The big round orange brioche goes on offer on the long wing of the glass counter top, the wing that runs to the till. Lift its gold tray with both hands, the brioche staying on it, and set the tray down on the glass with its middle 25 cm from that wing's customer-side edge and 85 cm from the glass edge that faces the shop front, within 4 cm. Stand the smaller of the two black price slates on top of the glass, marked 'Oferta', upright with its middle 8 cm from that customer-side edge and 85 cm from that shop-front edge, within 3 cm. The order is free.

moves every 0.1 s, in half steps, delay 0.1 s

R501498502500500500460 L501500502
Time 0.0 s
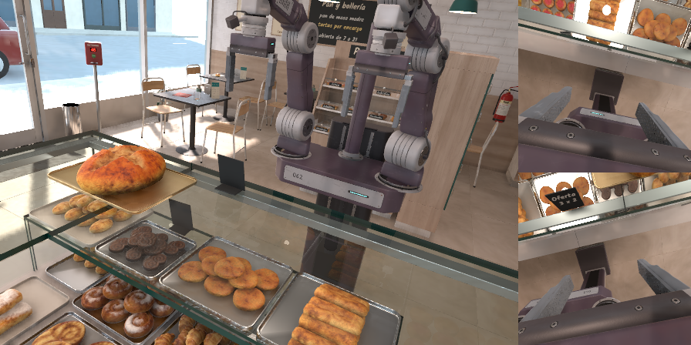C523 R495549493500600500412500548110e531509538 L569549454500600500412500548110e610510493

R488504501497500502460 L494502502498500501500
R468510502491500505460 L481504505495500504500
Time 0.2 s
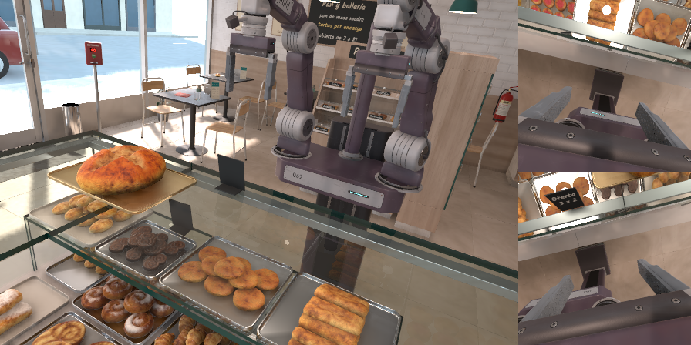C523 R494549493499600499412500548089e531509538 L568550454500600500412500548110e610510493

R442518499483500508460 L462508509488500507500
R413526499477500513463 L441512515482500509500
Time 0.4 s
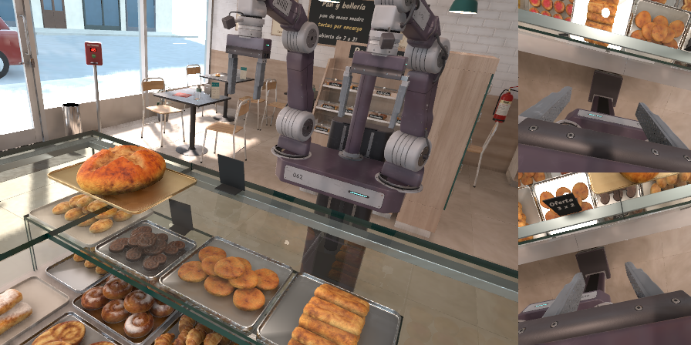C523 R489551493497600494412501548049e531509539 L565551455498600496412500548110e610510494

R399532500472500516500 L426516519479500511500
R393534499471500518500 L418518518477498513500
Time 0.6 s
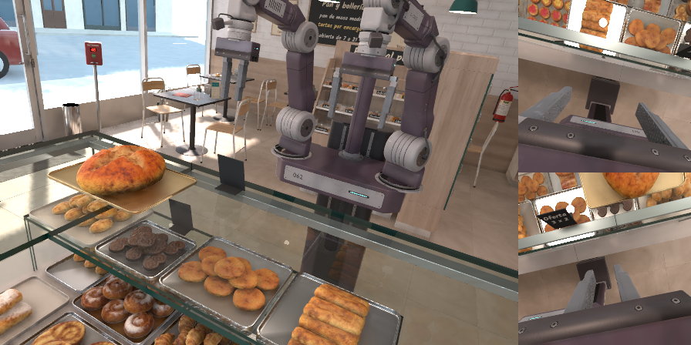C523 R478555493493598484412501548033e530509541 L557552456495599488412501548110e610509496

R392534497472502519500 L417520516477498515500
R392532494472502519500 L417522513477500515500
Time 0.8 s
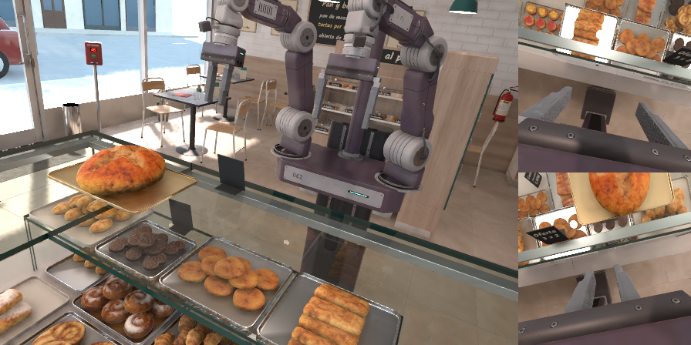C523 R467559493487596474412501548033e529509542 L548555458491597480412501547110e609509497

R394532490472500519500 L419520512477500515500
R394534490472500519500 L419520512478500514500
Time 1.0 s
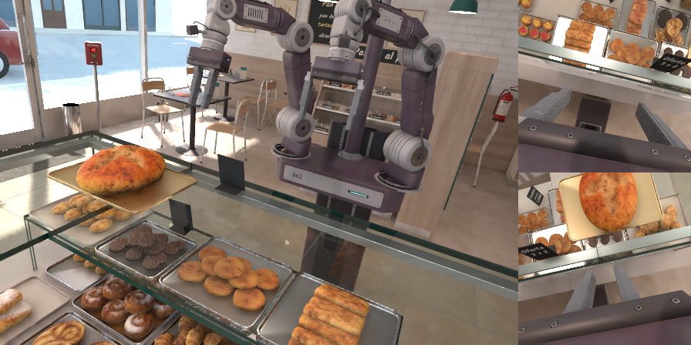C523 R456562492482592465412501548033e526510542 L540557460486595471411501546110e607510498

R395534488472502516500 L419522512478500514500
R395534488472502516500 L419524509477500515500
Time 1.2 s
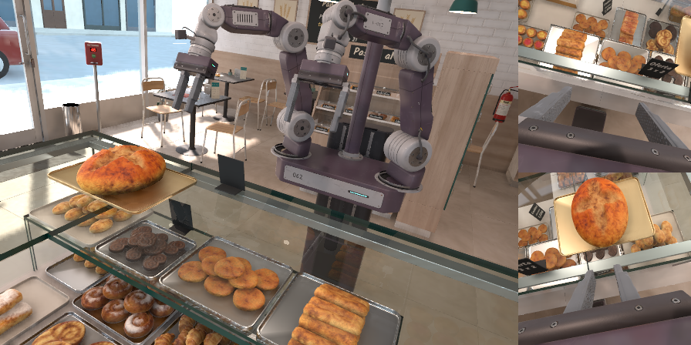C523 R445566491477587456412501548033e521511541 L531559461482592464411501546110e604510499

R395534485473502518500 L419526509477500515500
R397536484473500518500 L419526506477500513500
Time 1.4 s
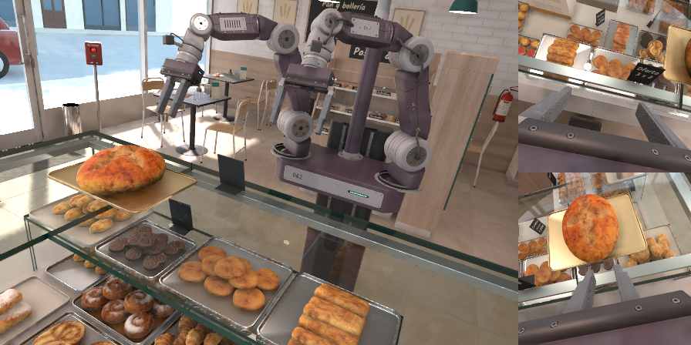C523 R436569490473582450412501548033e517512541 L524561461479588458411501546110e602511499

R400536481473500518500 L421526502479500511500
R401538476474502515500 L422528500480500513500
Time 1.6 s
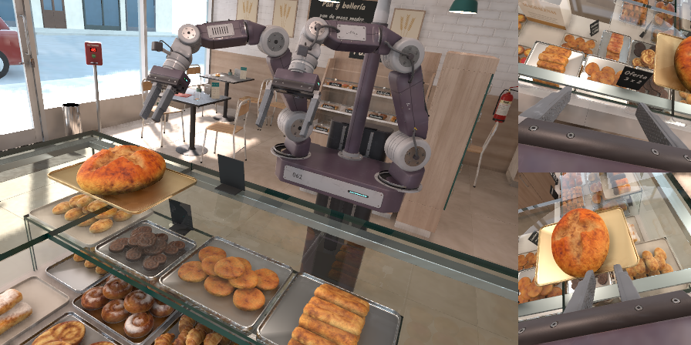C523 R425573488469576442412501548033e510514541 L516564462476584451411501546110e597512500

R403538469475502514500 L425532497480500513500
R406540463478502514500 L430536491481500512500
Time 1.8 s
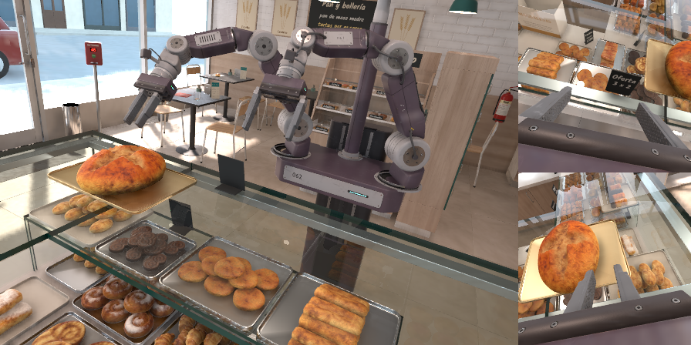C523 R412578485465567435412501548033e498521540 L505569462472577443411501545110e589516502

R418540459483502513500 L441536485485500509500
R432538454487500510500 L455532481490500507500
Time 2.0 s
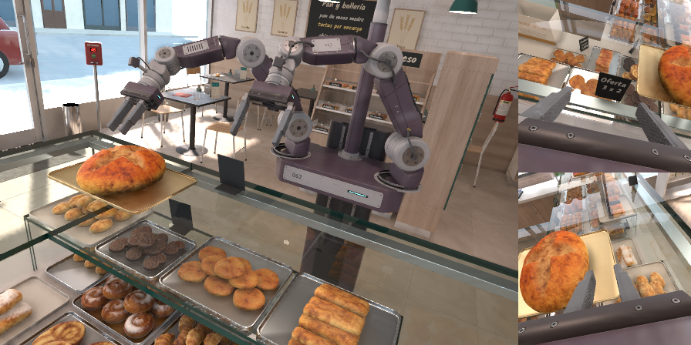C523 R405582482463563432412501548033e494524540 L500572461470574440411501545110e586517502

R454530457492500506500 L475526481494500505500
R476520465495502504500 L489518483
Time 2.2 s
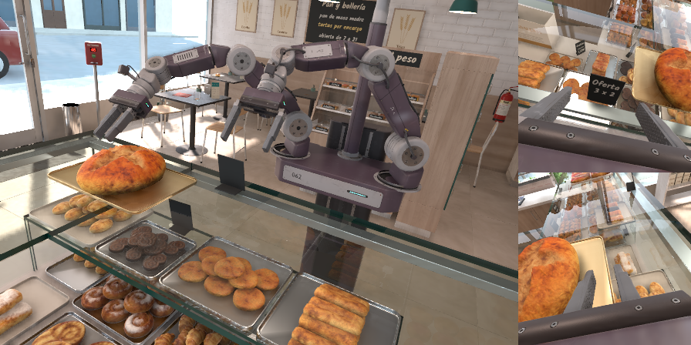C523 R398586477462559429412500548033e487531538 L495575460469572438411500545110e581520502

R491508479497502502500 L498508491
R501498492 L503502498
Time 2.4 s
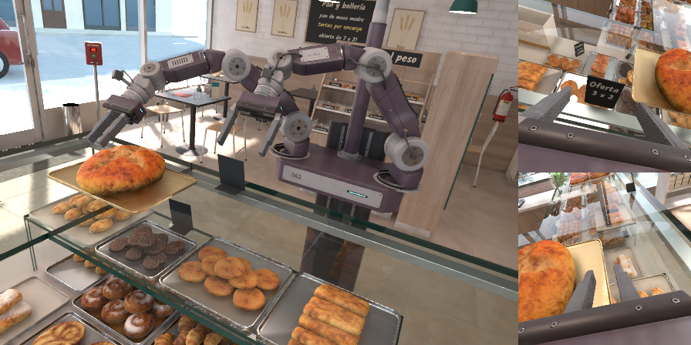C523 R395588474461558429412500548033e484534536 L494577458469571437411500545110e580521502

R504496499498500501500
L504498502
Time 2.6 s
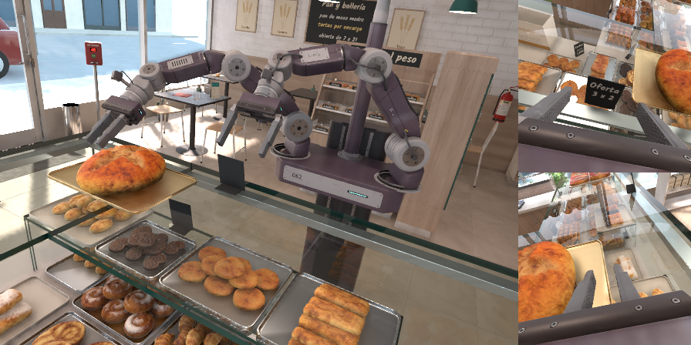C523 R395588473460557428413500549033e484535535 L494577458468571437411500545110e579521502

hold
hold
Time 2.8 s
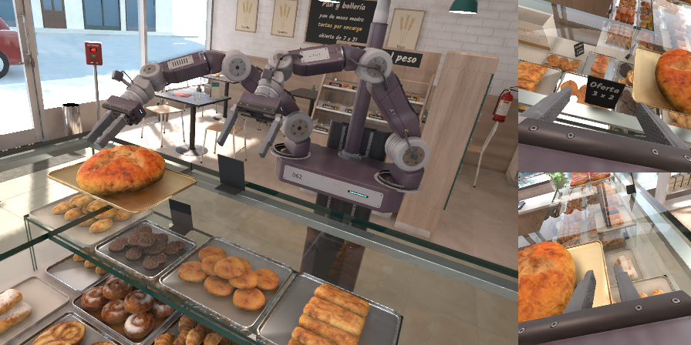C523 R395588474460557428413500549033e484535535 L494577458468571437411500545110e579521502

hold
R507496500 L507498500
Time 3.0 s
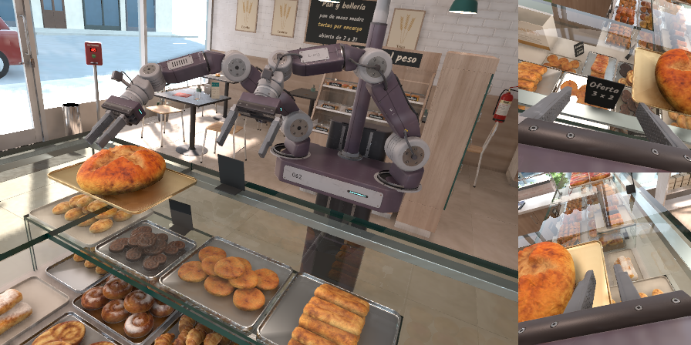C523 R395588474460557428413500549033e484535535 L494577458468571437411500545110e579521502

hold
hold
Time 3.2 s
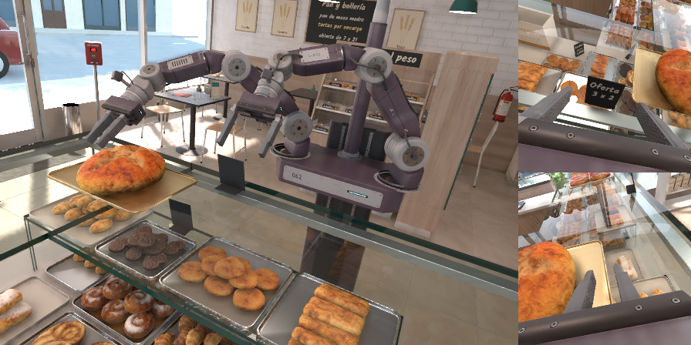C523 R395588473460557428413500549033e484535535 L494577457468571437411500545110e580521502

hold
hold
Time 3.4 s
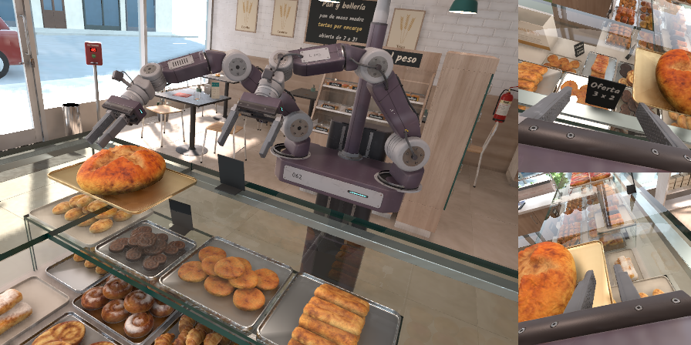C523 R395588473460557428413500549033e484535535 L494577458468571437411500545110e580521502

R496500488 L501508492500502500500
R488504471498500501500 L497520480500504500500
R478512449495498504500 L491538462500506500500
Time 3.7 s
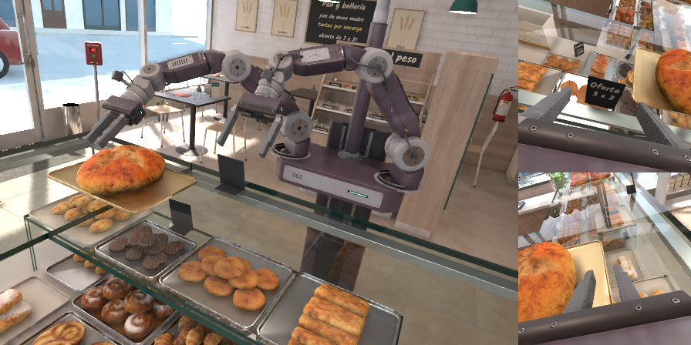C523 R394588472460557428412500548033e482537534 L494578457468571437411500546110e579521501

R468520436494498505500 L485550451500506500500
R468524439 L482552451500504500500
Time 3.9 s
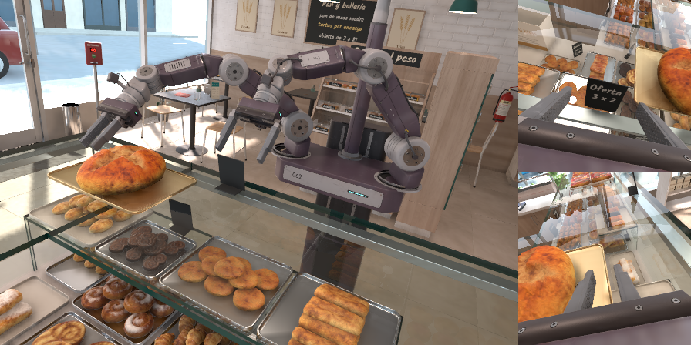C523 R392589468460556427412500548033e481540533 L493581454467571438412500547110e579522500

R474522449496500501500 L482542461498504501500
R486516468 L489528476
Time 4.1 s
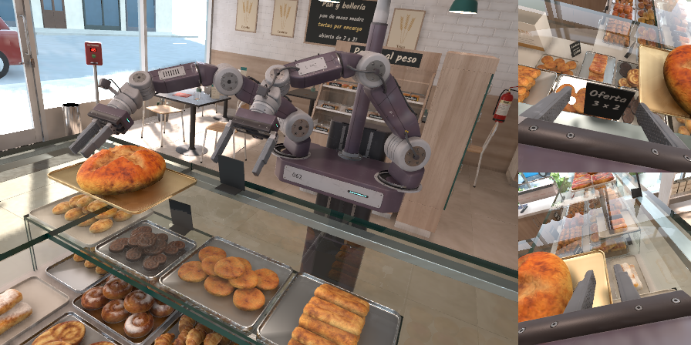C523 R388593460460555426412500547033e476551528 L490589447466571438413501549110e575525496

R496510485497500502500 L499516488
R502502496 L503504498501500502500
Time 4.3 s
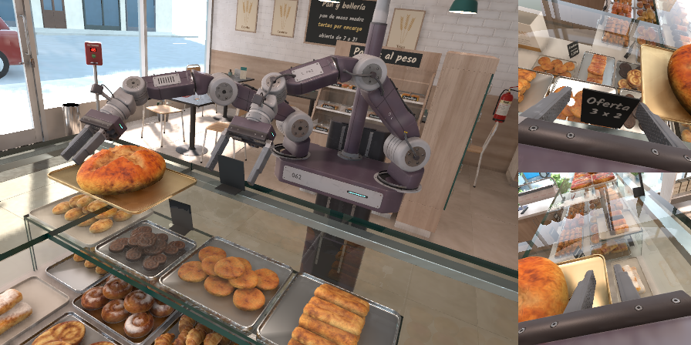C523 R386595456461554426412501547033e474554527 L488592444465571438413501550110e574526496

hold
hold
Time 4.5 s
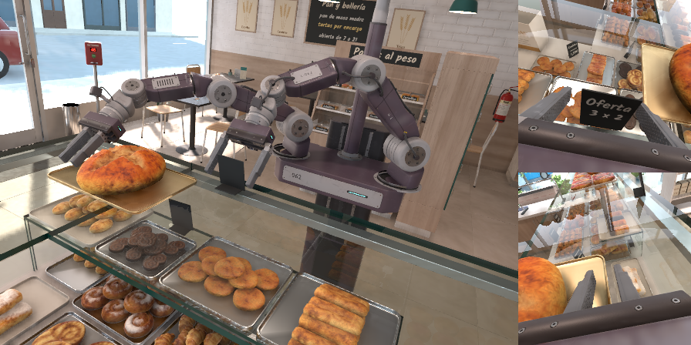C523 R386596456460553425412500547033e474555527 L488592444465571439413500550110e574526495

hold
L502500499500500500461
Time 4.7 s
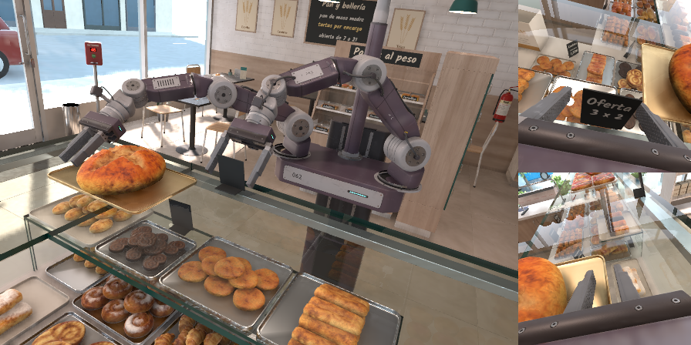C523 R386595456460553425412500547033e474555527 L489592444465571439413500550110e574526495

R504502502
R505506504
